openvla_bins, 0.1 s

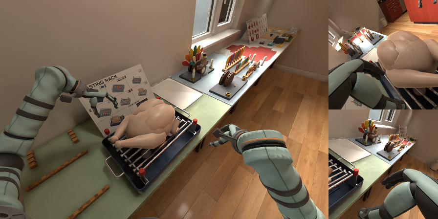R 196 105 466, -31 49 81, 59 -57 57, 66, tips 26 2 104, 18 81 106, 4 81 105. L -246 4 552, 16 82 55, -78 45 -44, 66, tips 21 -2 105, 17 -81 105, 3 -81 106. Base. Head 16 37. Camera 627, -3 -73 -68

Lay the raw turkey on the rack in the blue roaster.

done
